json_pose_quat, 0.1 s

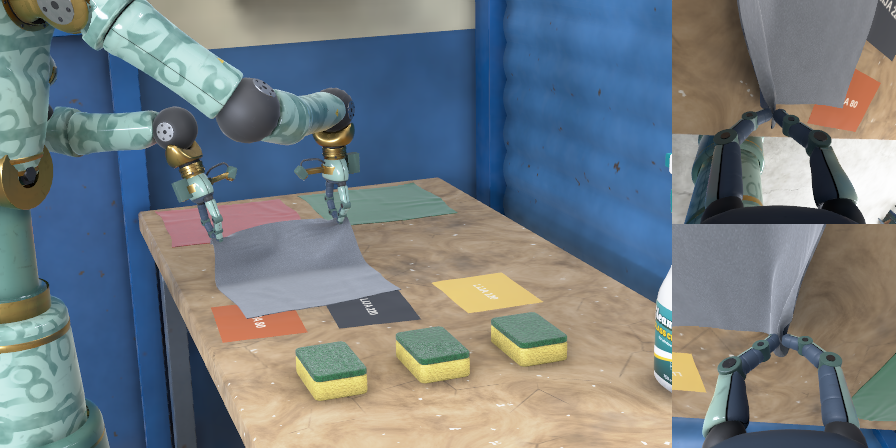R 375 -351 936, 0 0 -100, 55 83 0, 0, tips 0 -8 95, 0 3 94. L 211 -237 940, -1 -39 -92, -53 -78 33, 0, tips 0 -3 95, 0 -14 96. Camera -1115 -1172 1417, 84 46 -28, 47 -88 -4
{"right": {"position": [0.375, -0.351, 0.936], "rotation": [0.001, 0.290, 0.957, -0.001], "gripper": 0.000, "thumb": [0.000, -0.008, 0.095], "index": [0.000, 0.003, 0.094]}, "left": {"position": [0.211, -0.237, 0.940], "rotation": [0.191, 0.943, -0.269, 0.050], "gripper": 0.000, "thumb": [0.000, -0.003, 0.095], "index": [0.000, -0.014, 0.096]}}

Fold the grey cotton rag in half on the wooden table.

{"right": {"position": [0.365, -0.366, 0.955], "rotation": [0.000, 0.294, 0.956, -0.001], "thumb": [0.000, -0.001, 0.092], "index": [0.000, -0.004, 0.091]}, "left": {"position": [0.202, -0.250, 0.961], "rotation": [0.257, 0.931, -0.258, 0.030], "thumb": [0.000, -0.007, 0.094], "index": [0.000, -0.008, 0.095]}}
